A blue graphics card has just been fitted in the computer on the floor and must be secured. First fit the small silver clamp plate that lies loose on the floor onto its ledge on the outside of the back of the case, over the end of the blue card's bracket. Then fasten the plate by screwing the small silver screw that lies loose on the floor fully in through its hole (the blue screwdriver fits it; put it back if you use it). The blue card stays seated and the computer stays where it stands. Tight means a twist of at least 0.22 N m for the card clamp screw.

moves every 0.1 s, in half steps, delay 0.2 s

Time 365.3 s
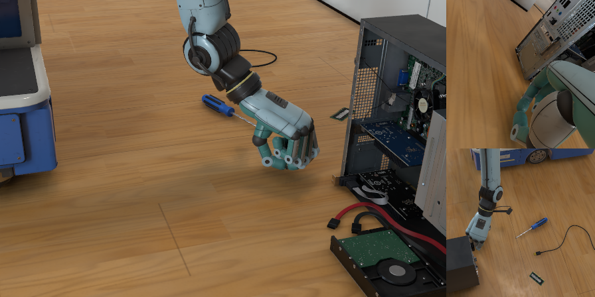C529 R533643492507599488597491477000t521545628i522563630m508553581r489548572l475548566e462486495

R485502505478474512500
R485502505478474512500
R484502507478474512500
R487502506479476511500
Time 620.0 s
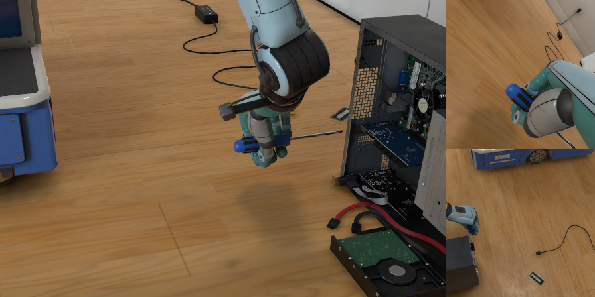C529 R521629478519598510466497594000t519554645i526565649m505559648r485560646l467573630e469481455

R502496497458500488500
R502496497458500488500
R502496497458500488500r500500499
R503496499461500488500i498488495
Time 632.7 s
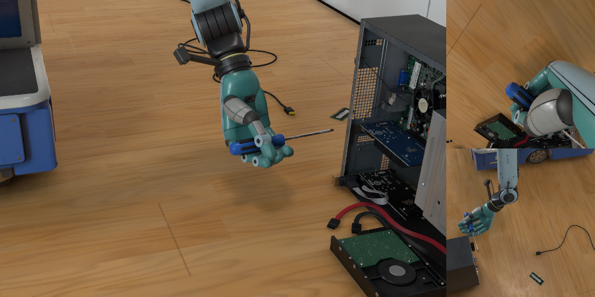C529 R522623470549515414491599513000t519555646i526565649m505559648r485556644l467574630e457485505

Re542482512
Re540484511
Re538486511
Re534488509
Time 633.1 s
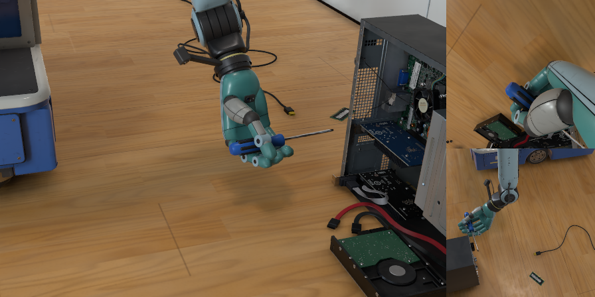C529 R522622470550515414491599513000t519555646i526565649m505559648r485556644l467574630e464482507

Re531488510
Re528490508
hold
Re522494506
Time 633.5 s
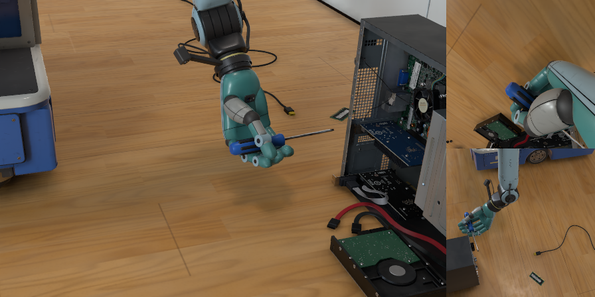C529 R522622470549515414491599513000t519555646i526565649m505559648r485556644l467574630e469480508

hold
hold
R491498504508500502500e519476500
R478494512524500507500
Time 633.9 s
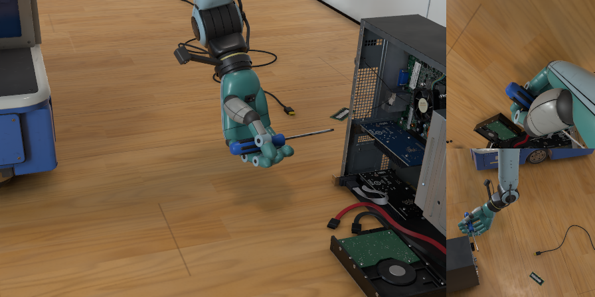C529 R522622470549516414491599513000t519555646i526565649m505559648r485556644l467574630e471479509

R464492520538500511500
R459490524545502514500
R462492528548506513500
R470496529548514513500
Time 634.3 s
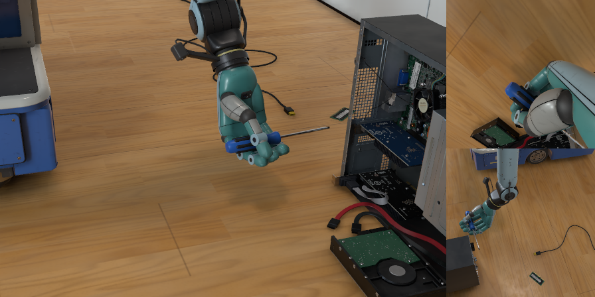C529 R519622472549527417488596524000t519555646i526565649m505559648r485556644l467574630e476470508

R479498530548518513500
R486500531548520513500
R489502529549522512500
R491502530548522511500
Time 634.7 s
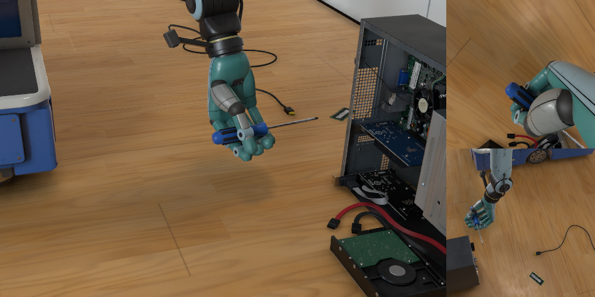C529 R514623477542550424484586548000t519555646i526565649m505559648r485556644l467574630e479460503

R489504529548524511500
R491502530548522511500
R489504529549522512500
R490504527549522512500
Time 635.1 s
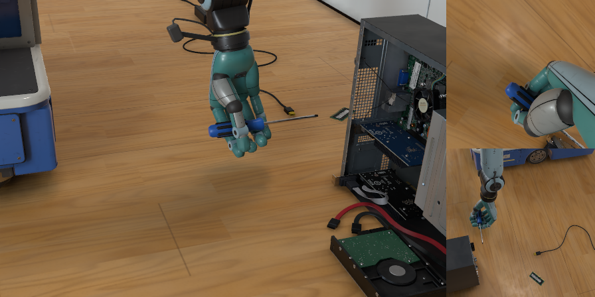C529 R512624482530569434486571569000t519555646i526565649m505559648r485556644l467574630e481456496

R490504527549522512500
R490504527548522511500
R490506527548522511500
R492506528548522511500
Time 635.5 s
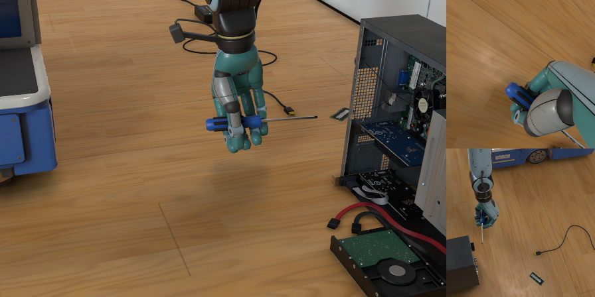C529 R509626487519585451491551585000t519554646i526565649m505559648r485556644l467574630e482455487

R491508525548522511500
R491508525548522511500
R490508524549522512500
R491510525549522512500
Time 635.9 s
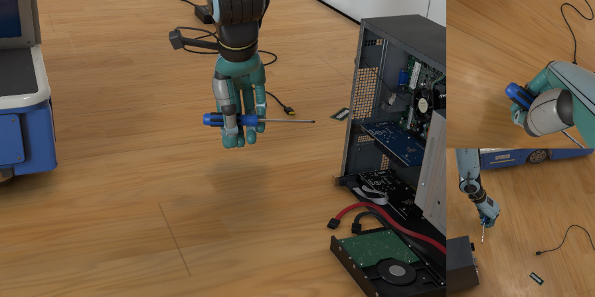C529 R507627493509595471499529596000t519554646i526565649m505559648r485556644l467574630e482458478

R492524521541520509500
R492548516531514507500
R496564510520508503500
R498566503
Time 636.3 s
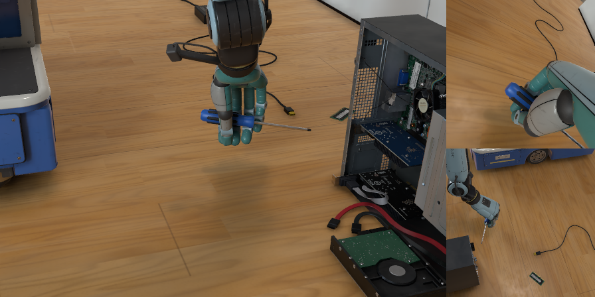C529 R506630497501600494509506599000t519554646i526565649m505559648r485556644l467574630e480467471

R499550502
R499530502
hold
hold
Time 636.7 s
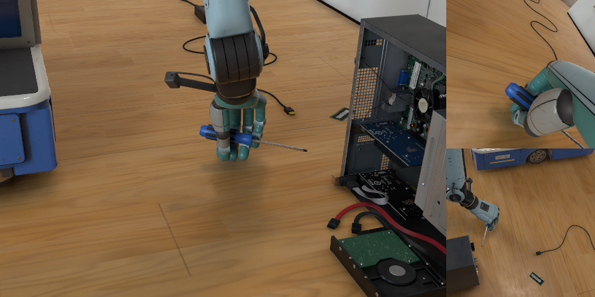C529 R505639498500600500511500599000t519554646i526565649m505559648r485556644l467574630e476478469

hold
Ri499491497
Rt500503499i499496499m500499500
Rt500499500i500500499m500501500
Ri500500499r500501500l500501500
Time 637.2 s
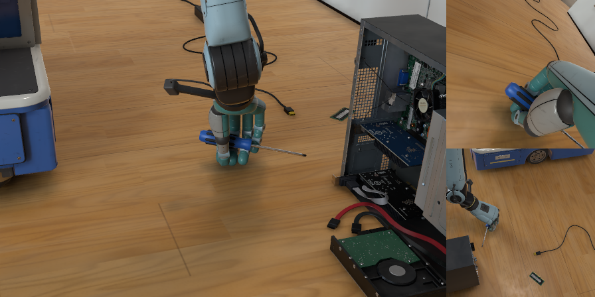C529 R505640498500600500511500599000t519554646i525565650m505559648r485556644l467574630e476478469

Rt500499500i500501500m500501500
Rt500499500m500502500r500502500l500502500
Rt500498500i500501500m500502500r500502500l500502500
Rt499493500i500504499m500507500r500506500l500505500
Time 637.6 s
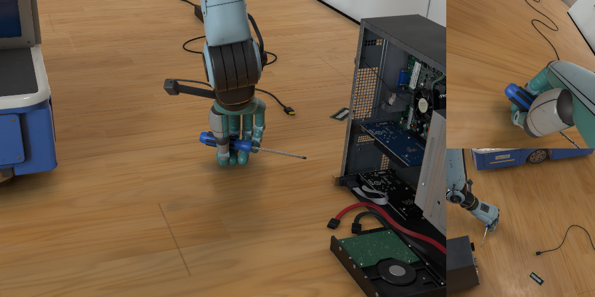C529 R505640498500600500511500599000t519553646i526568650m505560648r485557644l466575630e476478469

Rt499488502m500507500r500508500l501504500
Rt499488502m500508501r500508500l501502500
Rt499490502i499500500r500508500l501499500
Rt499497501l500498500
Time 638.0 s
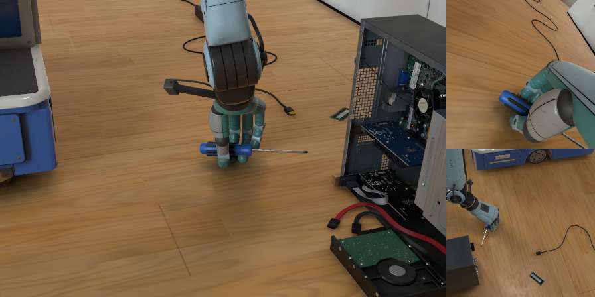C529 R505640499500600500511500599010t518542647i526572649m505568648r485565644l467579630e476478469

Rt500501500l500499500
Rt500504500m500499500r500499500l500496500
Rt501508498i500497499m500498499r500496500l500493500
Ri500496499l500491500
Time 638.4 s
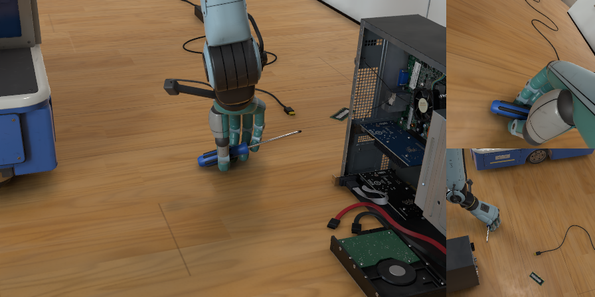C529 R505640499500600500511500599014t518539648i525572649m505570649r485570644l467577630e476478469

Rm500497499
Ri500495499r500498500
Rt500502500i500498500m500499500r500500501l500501500
Rt500499500i500501500m500501500r500501500l500503500
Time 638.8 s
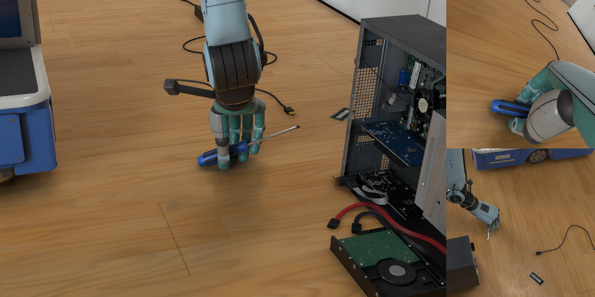C529 R505640499500600500511500599010t518542647i525571649m505568649r485566644l467568630e476478469

Rt500499500m500502500r500502500l500503500
Rt500499500i500501500m500502500r500502499l500503500
Rt500499500i500501500m500502500r500502500l500503500
Rt500498500i500502500m500502500r500503500l500503500
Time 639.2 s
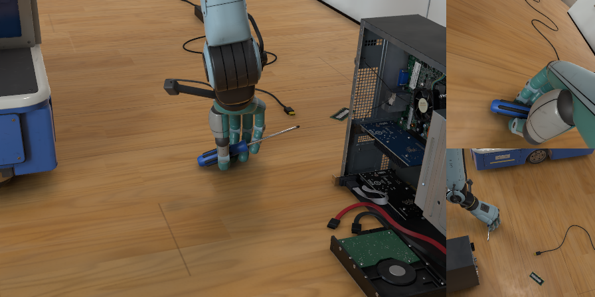C529 R505640499500600500511500599013t518541648i525573649m505570649r485567644l467571630e476478469

Rt500498500m500502500
hold
Rm500501500
hold
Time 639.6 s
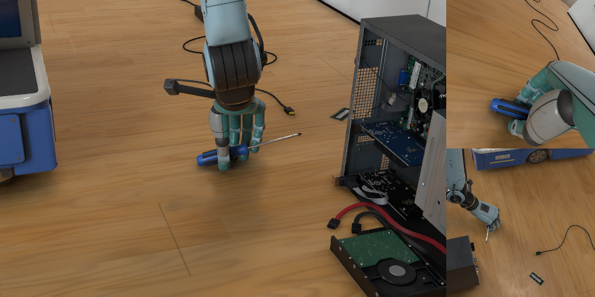C529 R505640499500600500511500599017t518538648i525575649m505573649r485570644l467574630e476478469

hold
hold
Rt500496500i500504500m500505499r500505500l500505500
Rt500492500i500507500m500510499r500510500l500511500
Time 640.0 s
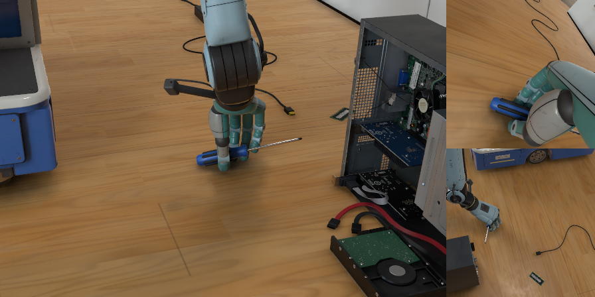C529 R505640499500600500511500599018t518538648i525575649m505574649r485570644l467574630e476478469

Rt500489500i500510500m500512500r500510500l500512500
Rt500489500i500509500m500509501r500511500l501511500
Rr500509500
Rt500497500
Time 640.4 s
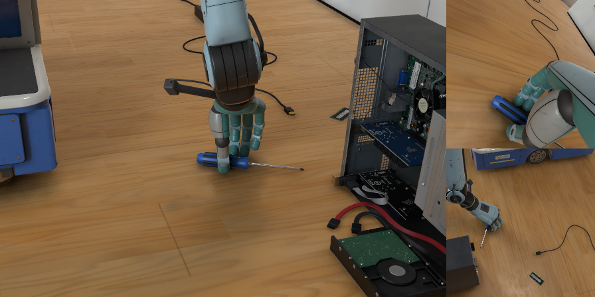C529 R505640499500600500511500599040t517527648i525585650m505586649r485582644l467587630e476478469

hold
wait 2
R496500500500504500500t500504501i500495500m500497500r500497500l500497500
R491498499500508500500t500505501i500494500m500495500r500495500l500495500
R489498498t500505500i500494500m500495500l500495500
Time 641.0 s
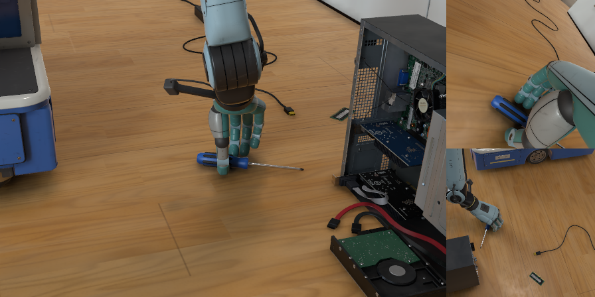C529 R505640499500600500511500599045t517524648i525587650m505587649r485588644l467590630e476478469

Rt501504499i500497499m500499499r500495500l500496500
Rt501511497i500494498m500497499r500497500
R500500500t500501500i500498500m500499500
Rt500505499i500497500m500498500
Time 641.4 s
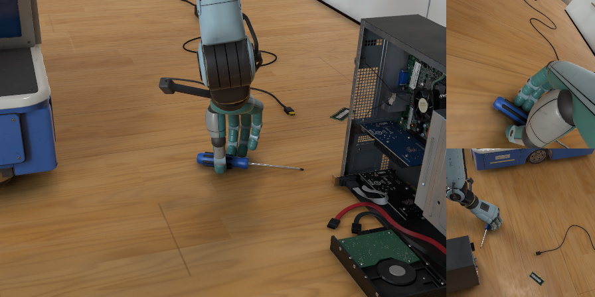C529 R504640498500600500515500599033t518531648i525580649m505582649r485582644l467584630e476477469

Rt501508498i500495499m500498499r500495500l500494500
Rt500498500i500499500m500499500r500499500l500498500
Ri500501501m500497501r500496500l500496500
Rt500495501m500497501
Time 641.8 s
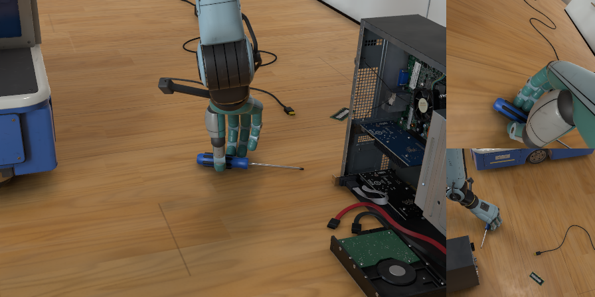C529 R504640498500600500515500599024t518537647i525577649m505580648r485578644l467581630e476478469

Rt500497501i500501500m500496500
Rt500504500i500496499m500499500
Rt501516496i500490497m500497498
Rt502526492i499485496m500495498
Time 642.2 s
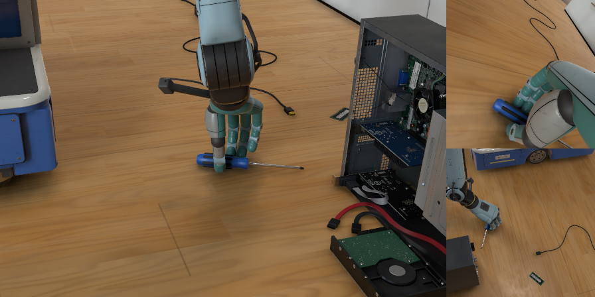C529 R504640498500600500515500599028t518531648i525578649m505576649r485576644l467578630e476478469

Rt502525492i499486496m500494498r500496500l500496500
Ri499485496m500493498l500495500
Rt503522493m500492497r500496500
Rt503520493r500497499
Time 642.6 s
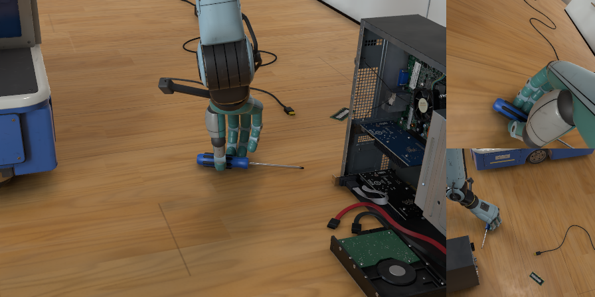C529 R504640498500600500515500599021t518538647i525576649m505577649r485574644l467576630e476477469

Rt502517495i500488497m501493498
Rt502515496i500489497m501495498
Rt501513496i499490497r500499500
Rt501511497i499492497m500496498r500501500
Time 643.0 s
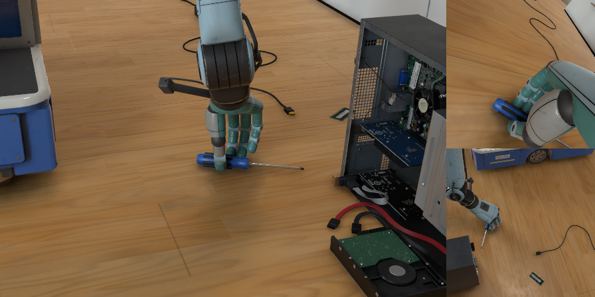C529 R504640498500600500515500599021t518537647i526575649m505576649r485571644l467573630e476477469

Rt501512497i499491497m500496499
Rt502520494i500487496m500494498r500499500
Rt502524492i499485495
Rr500498499
Rt502524492i499484495m500492497r501497499l500498500
Rt502523492
Rr500499500
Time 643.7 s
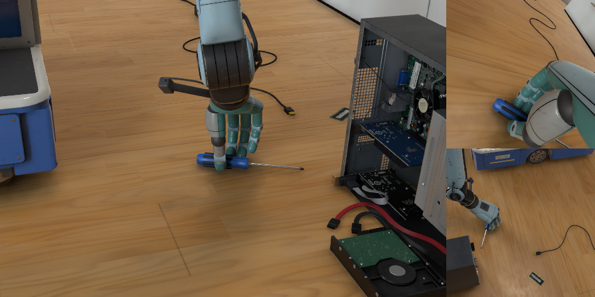C529 R504640498500600500515500599020t518537647i525575649m505575649r485571644l467572630e476477469

hold
Rt502521493i500485495m500494498r500499500
R500500500t502520494i500486496
R500494500
R500484500t502519494i499487496
R500476500t501518494m501495498
R502472501t501517495i499488496
R500478500t501516496i499489497m500496499
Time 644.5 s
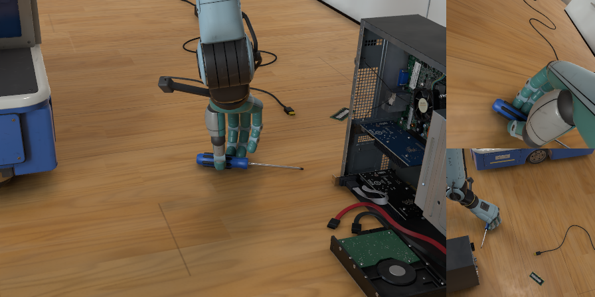C529 R504639498500600500515500599020t518537647i525574649m504575649r485571644l467571630e477476469

Rt501515496
hold
Rt501513496i500489497
Rt501512497i500490497m500497499
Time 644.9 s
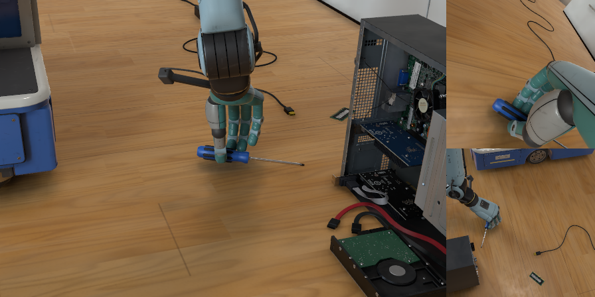C529 R504636498500600500515500599020t518537648i525575650m505575649r485570644l467571630e478473469

Rt501511497i500491497
Rt501510497i499492497
Rt501507498i499497499m500497499r500502500l500504500
Rt499492503i500506502m500501501r500504501l500505500
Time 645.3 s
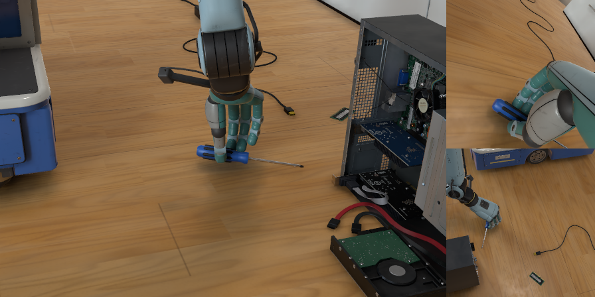C529 R504636498500600500515500599008t519545646i525568647m504573648r486570644l467571630e478473469

Rt499489503i501509502m500504501r500506501l500506500
Rt499485503i501511502m500508501r500508500l500507500
Rt500488501i500511501m500509501r500509500l500509500
Rt500489500i500511500m500510500r500510500l500511500
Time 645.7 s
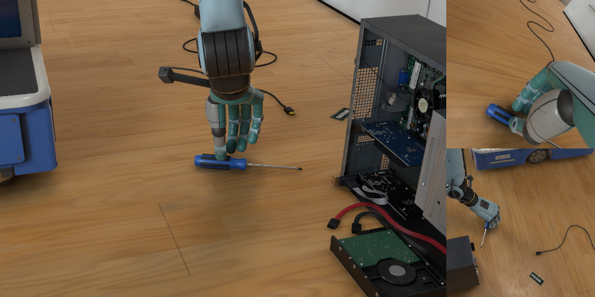C529 R504636498500600500515500599018t518538648i525574649m504574649r486575645l467577630e478473469

Rm500507500r500508500
hold
hold
hold
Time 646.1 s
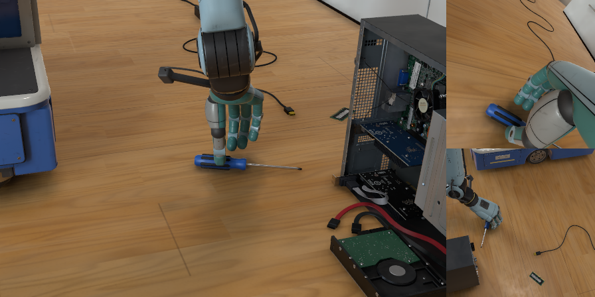C529 R504636498500600500515500599042t518526648i525586649m504585649r485586645l467589630e478473469

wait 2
R497506498
R496512495500498500500
R494518494500496500500
R495520492
R496522495
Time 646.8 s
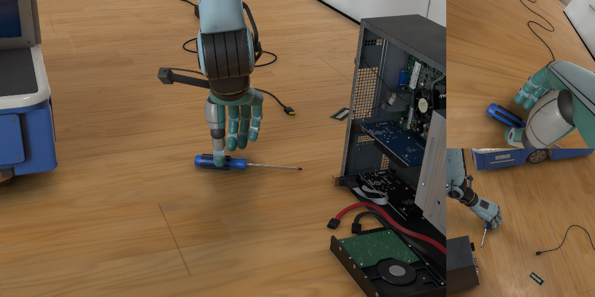C529 R503637498500600500514500599043t518525648i525586649m504586649r485587645l467589630e477474469

R498522496500498500500
hold
hold
hold
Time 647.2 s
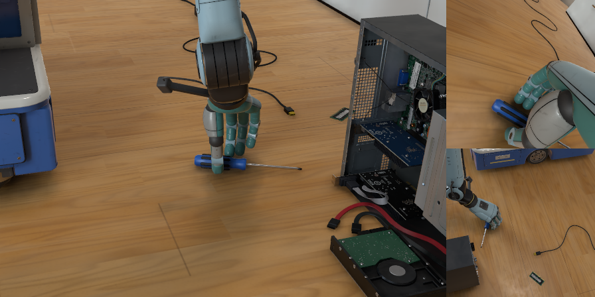C529 R503640497500600500513500599043t518525648i525586649m504586649r485587645l467589630e476478468

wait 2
Rt500504500i500497500m500496500r500497500l501496500
Rt500506500i500495500m500495500r500493500l501495500
Rm500494500r500495500l500495500
Rt500504500i500495500m500494500r500495500l500495500
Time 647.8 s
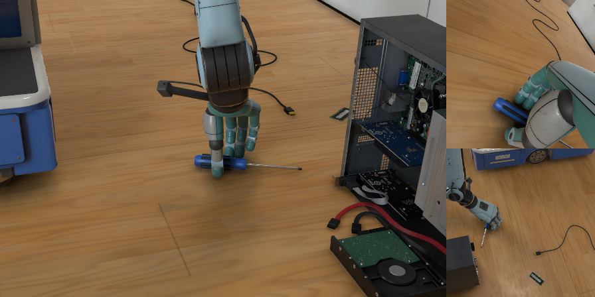C529 R503641497500600500513500599039t518527648i525585649m504584649r485586645l467587630e476478468

Rt500504500i500495500r500496500l500495500
Rt500499500i499500500m500499500
Rt500507498i500497499m500498499
Rt501514496i500493498m500495498
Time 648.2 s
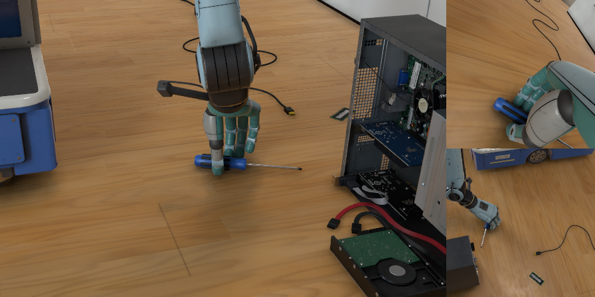C529 R503641497500600500513500599027t518533648i525578649m504577649r486579645l467581630e476478468

Rt500500501i500499500m500499500
Rt500500501r500498500l500498500
Rt501508498i500496499m501497499r500495500l500496500
Rt501517495i500492498m501495498
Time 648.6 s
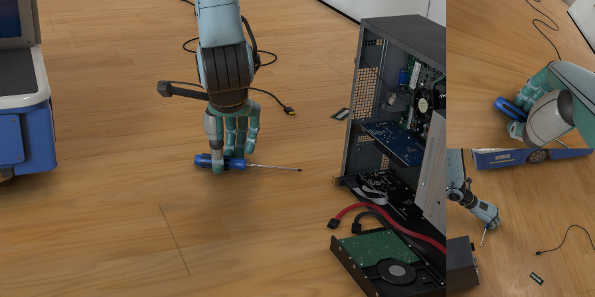C529 R503641497500600500513500599025t518535648i525578649m504577649r486578645l467580630e476478468

Rt501512496i500494498m500496498
Rt500510498i499493499m500495499r500498500l500498500
Rt500508498i499494499l500498500
Rt501514496i500491498m500494498
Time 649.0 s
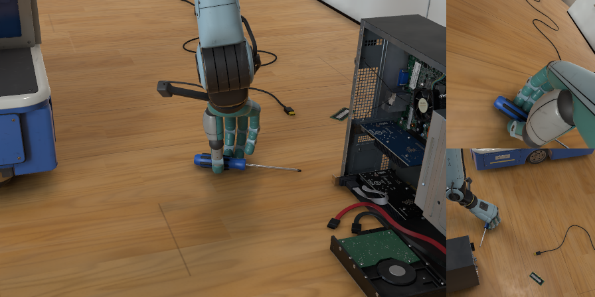C529 R503641497500600500513500599022t519537647i525577649m505577649r486573645l467576630e476478468

Rt501518494i500490497m500494498
Rt501516495i500491497
Rm500494498r500498500l500499500
hold
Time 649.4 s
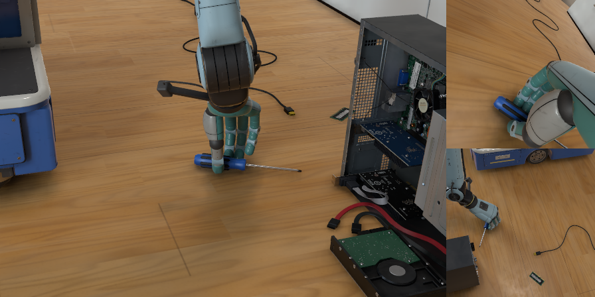C529 R503641497500600500513500599021t519537647i525577649m505576649r486572645l467574630e476478468

Rt500515496i500491498r500498499
Rr500498499
Rm501494498
Rt500514496i499492498r500499500
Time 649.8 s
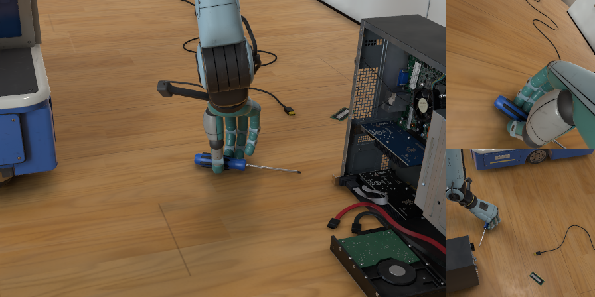C529 R503641497500600500513500599021t519537647i525577649m504575649r485571644l467573630e476478468

R500496500t500512497i499494499m501496499
R500486500t500511497m500496499
R500476500t500510498i500495499
R500470500t500509498
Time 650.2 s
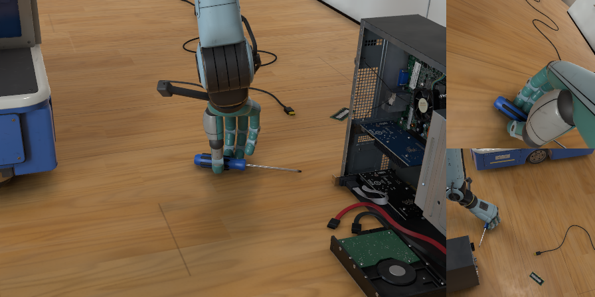C529 R503640497500600500513500599022t518536648i525576649m505575649r485571645l467573630e476478468

R500472500t499508498i500496499m500497499
Rt499506498i500497499r499500500
Rt499505498i500498499m500498499
Rt499504499
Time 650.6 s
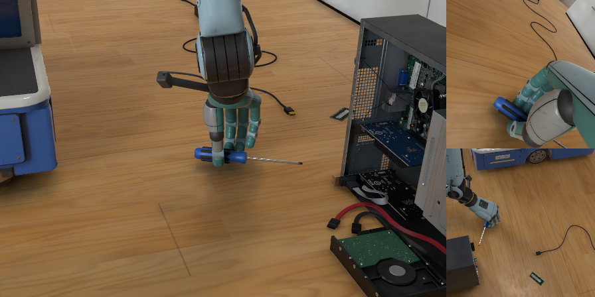C529 R503636497500600500513500599023t518535648i525576649m505575649r485571645l467573630e477473468

Rt500507498r501500500
Rt500510498i500496499m500497499r501499500
Rt501514497i500494499m500496499r501498499
hold
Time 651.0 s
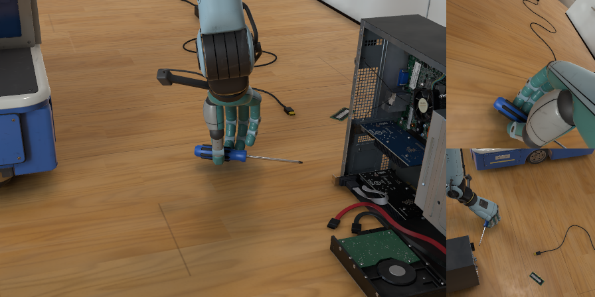C529 R503636497500600500513500599023t518535648i525576649m504575649r485571645l467573630e478473468

Rt500513496i500493498m501495498l500499500
R500488500t499510497i500495498r499500500
R500470500t499507498i500496499m500496499r500501500
R500462500t499507498m500497499
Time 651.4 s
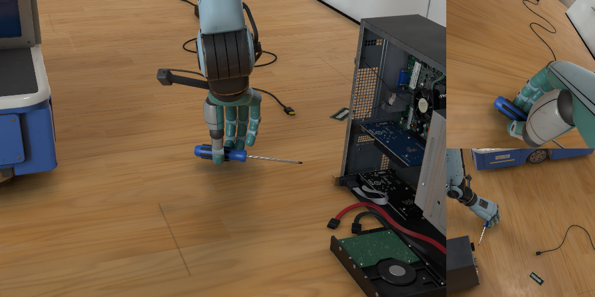C529 R503636497500600500513500599021t518536648i525576649m505575649r485570644l467572630e478473468

R500470500t500508498
Rm500497499
Rt500507498i499497499
hold
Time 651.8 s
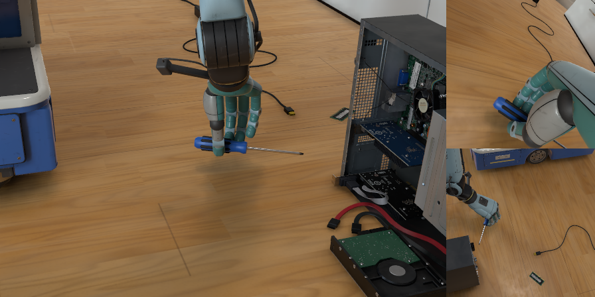C529 R503631497500600500513500599022t518536648i525576649m505575649r485571644l467572630e479468468

hold
R500512500t500508498
R500526500t500510498i500496499
R500536500m500496499
